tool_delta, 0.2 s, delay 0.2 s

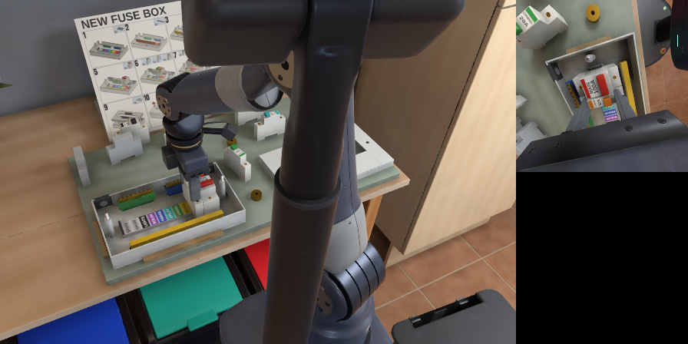R -119 716 690, 0 100 0, 45 0 -89, 44. Camera 806, 2 70 72, 100 -3 0

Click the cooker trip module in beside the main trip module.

R500501507500500500490
